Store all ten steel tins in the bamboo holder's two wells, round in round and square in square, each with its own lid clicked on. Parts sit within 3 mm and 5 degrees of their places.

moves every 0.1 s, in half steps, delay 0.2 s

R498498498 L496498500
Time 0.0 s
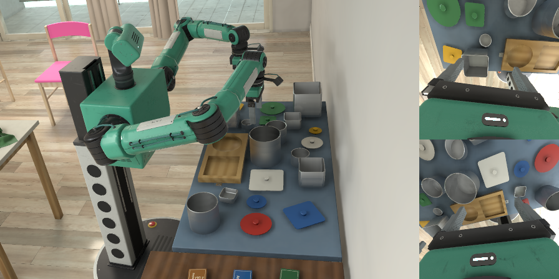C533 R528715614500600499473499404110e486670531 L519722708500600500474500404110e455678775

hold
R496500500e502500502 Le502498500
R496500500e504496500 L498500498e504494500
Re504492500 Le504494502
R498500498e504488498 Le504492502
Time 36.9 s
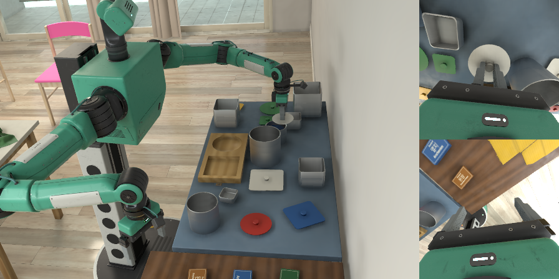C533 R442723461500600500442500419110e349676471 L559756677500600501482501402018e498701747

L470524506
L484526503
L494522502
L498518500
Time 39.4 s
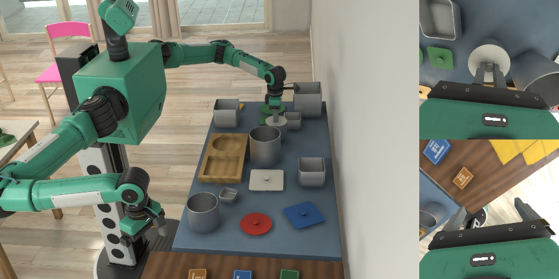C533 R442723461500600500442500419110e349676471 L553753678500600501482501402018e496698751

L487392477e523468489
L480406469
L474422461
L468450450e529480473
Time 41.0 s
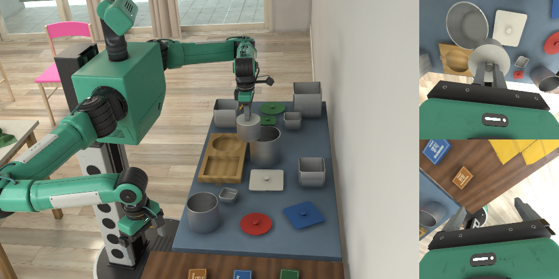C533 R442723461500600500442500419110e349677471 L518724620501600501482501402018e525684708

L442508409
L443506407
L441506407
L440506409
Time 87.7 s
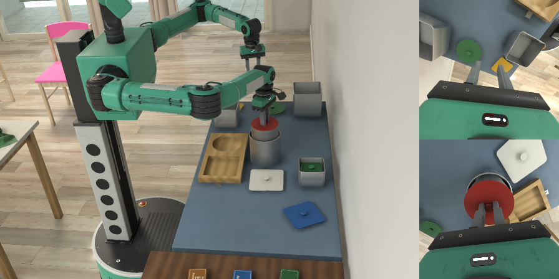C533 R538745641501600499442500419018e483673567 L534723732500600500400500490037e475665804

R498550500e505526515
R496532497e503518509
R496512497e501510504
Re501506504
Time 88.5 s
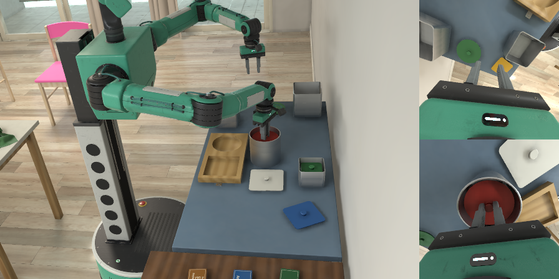C533 R537758641501600499442500418018e483679568 L534723732500600500400500490037e475665804

L468554531500514500500
R496496497 L459568540500518500500
R496478497 L454576543500518500500
R495458495 L454578543500520500500
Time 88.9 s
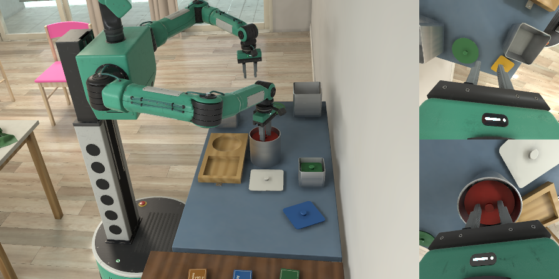C533 R537758641501600499442500418037e484679568 L528735738500600500400500500037e469669810

R487442483 L454578543500520500500
R476436465 L452578542500520500500
R462442441 L452578544500520498500
R448452422 L454576543500520498500
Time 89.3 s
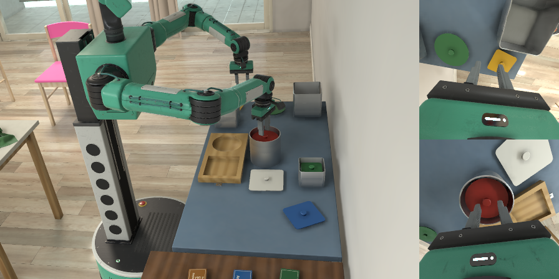C533 R535747638501600499442500419037e481673563 L518753748500600500401500515037e459675816

R442460413e450474416 L454576543500518500500
R442464413e443472419 L459572540500518500500
R440470411 L468556533500514500500e483508507
R440472411 L478536521500510500500e493498503
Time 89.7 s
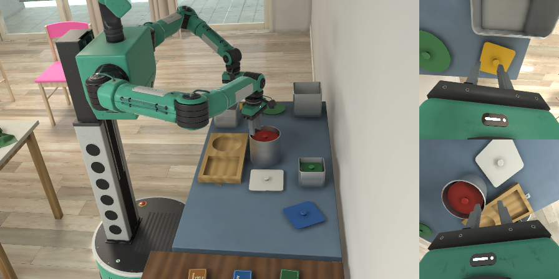C533 R524738620501600500442500419037e470666545 L509770758500600500404500529037e450679820

R441474409 L488514508
R439478406 L493506503
R441476409 L498498500
R440476411
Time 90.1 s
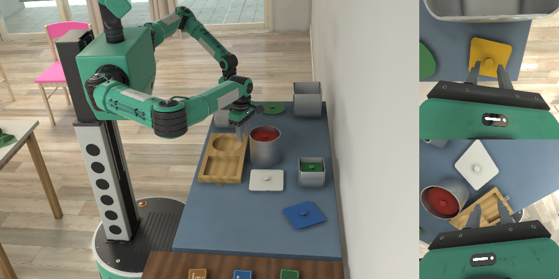C533 R511732601501600500442500419037e454663528 L506775761500600500406500533037e448678821

R440476411
R438478410
R440478411
R444478415
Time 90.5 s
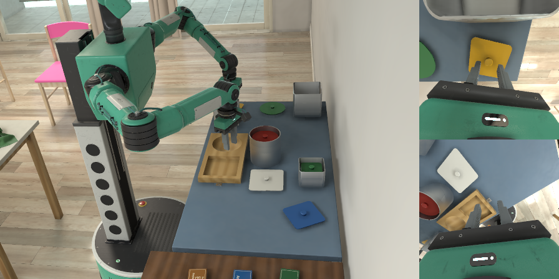C533 R498727581501600500442500419037e433664515 L506775761500600500406500533037e448678821

R455482433
R469488456
R484494477500500502500
hold
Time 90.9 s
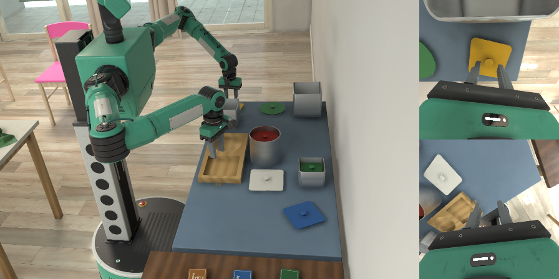C533 R488724567501600500442500419037e415666508 L505775761500600500406500533037e448678821

hold
hold
hold
hold
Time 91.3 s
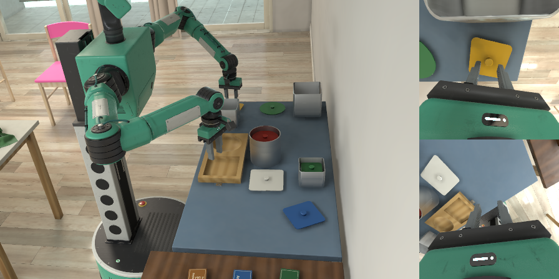C533 R488724566500600500442500419037e415666508 L506775761500600500406500533037e448678821

L500518502
L501536504
L501536504
L500526500
hold
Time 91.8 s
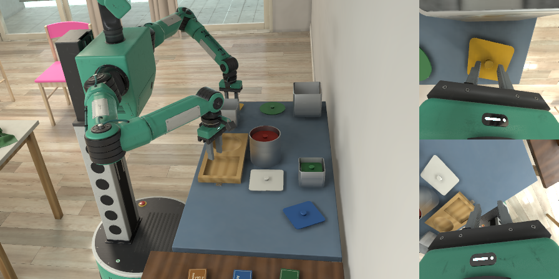C533 R488724566500600500442500419037e415666508 L506781761500600500406500533037e450680820

L498502500
hold
hold
L498498500500500500463
hold
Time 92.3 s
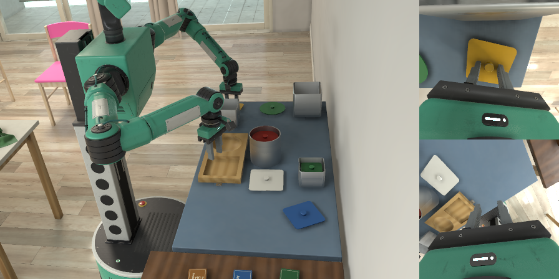C533 R488724566500600500442500419037e415666508 L506783761500600500406500533037e451680820

hold
hold
L500494500
L500478500
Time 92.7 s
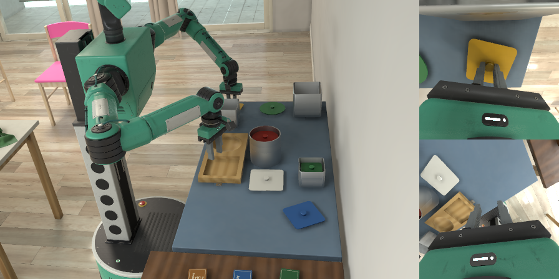C533 R488724566500600500442500419037e415666508 L506783761500600500406500533018e451680819

L498456500
L498426498
L501406494
L504396487
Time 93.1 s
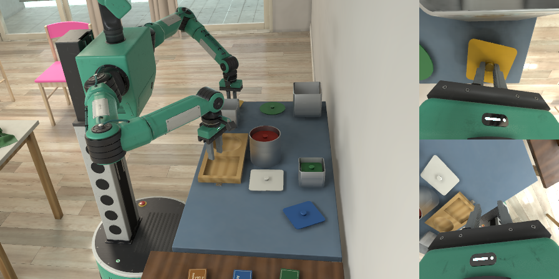C533 R488724566500600500442500419037e415666508 L506774761500600500406500533018e448678821

L506398479500498500500
L509404469
Re502500500 L515416460502498500500e533482487
L519440448502496500500e552484481
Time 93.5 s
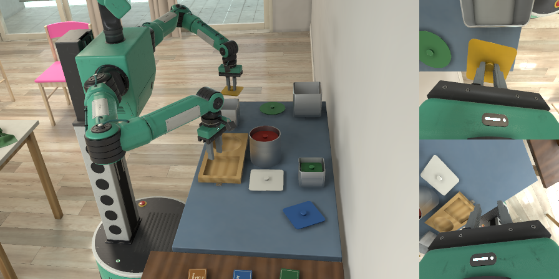C533 R488724566500600500442500419037e415666508 L508752756500600500405501532018e445675822

Re500492500 L523460439500496500500e564490472
L529482426500496500500e576494462
L533494414500494500500
L536500407500494500500
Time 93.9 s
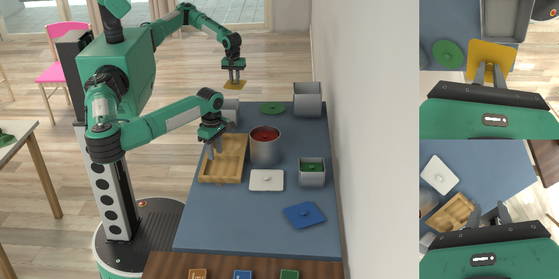C533 R488724566500600500442500419037e415665508 L514742743500600500404500529018e458672816

L537500403498494500500
L537498403498494500500
L537498403498494498500e582498425
L537500401500494498500e577496418
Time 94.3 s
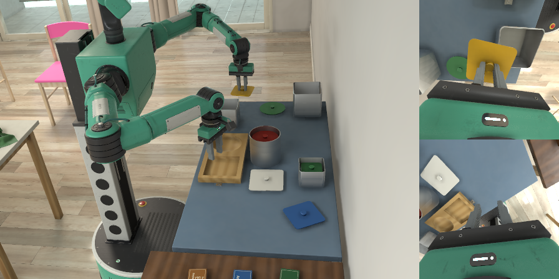C533 R488724566500600500442500419037e415665508 L522743722500600500403500525018e478673802

L537500403500494500500e571500417
L537500403500494500500e566504412
L539498403498494498500e560502411
L537498403498494498500
